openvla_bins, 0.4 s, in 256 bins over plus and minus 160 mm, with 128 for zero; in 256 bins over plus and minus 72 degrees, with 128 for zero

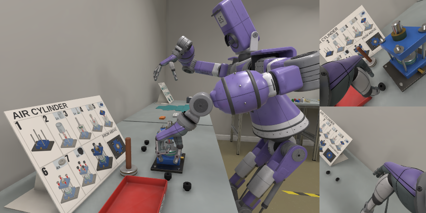R 35 -161 1094, -1 99 16, -100 -1 2, 96, tips 15 -12 123, 21 106 124, 4 106 125, -13 107 122. L 28 177 641, 0 99 15, 96 5 -28, 20, tips 15 -22 125, 15 -71 125, 6 -43 74, -10 -40 66. Base. Camera 350, 0 -99 -16

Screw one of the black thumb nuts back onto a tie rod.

128 128 128 128 128 128 255 128 128 128 128 128 128 128 128 128 128 128 128 127 150 132 128 128 128 54 128 128 128 128 128 128 128 128 128 128 128 128 128 128 128
